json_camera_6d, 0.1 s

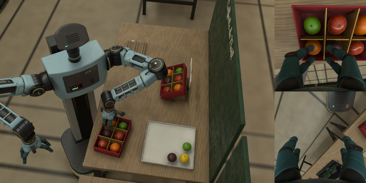R -485 297 1466, -1 61 79, 88 -37 29, 112, tips 19 -66 131, 19 66 131, -19 66 131, -19 -66 131. L -157 176 1765, -2 62 78, -29 75 -60, 30, tips 19 23 131, 19 -23 131, -19 -22 131, -19 23 131. Base. Camera 1581, 1 -62 -79
{"right": {"position": [-0.485, 0.297, 1.466], "rotation": [-0.469, -0.700, 0.539, 0.883, -0.365, 0.294], "gripper": 0.112, "thumb": [0.019, -0.066, 0.131], "index": [0.019, 0.066, 0.131], "middle": [-0.019, 0.066, 0.131], "ring": [-0.019, -0.066, 0.131]}, "left": {"position": [-0.157, 0.176, 1.765], "rotation": [0.957, 0.235, -0.169, -0.289, 0.746, -0.600], "gripper": 0.030, "thumb": [0.019, 0.023, 0.131], "index": [0.019, -0.023, 0.131], "middle": [-0.019, -0.022, 0.131], "ring": [-0.019, 0.023, 0.131]}, "base": [0.000, 0.000, 0.000]}

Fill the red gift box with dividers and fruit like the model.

{"right": {"position": [-0.485, 0.297, 1.466], "rotation": [-0.468, -0.700, 0.540, 0.883, -0.364, 0.295], "gripper": 0.112, "thumb": [0.019, -0.066, 0.131], "index": [0.019, 0.066, 0.131], "middle": [-0.019, 0.066, 0.131], "ring": [-0.019, -0.066, 0.131]}, "left": {"position": [-0.151, 0.168, 1.791], "rotation": [0.957, 0.236, -0.168, -0.289, 0.754, -0.590], "gripper": 0.030, "thumb": [0.019, 0.023, 0.130], "index": [0.019, -0.023, 0.132], "middle": [-0.019, -0.023, 0.131], "ring": [-0.019, 0.024, 0.131]}, "base": [0.000, 0.000, 0.000]}
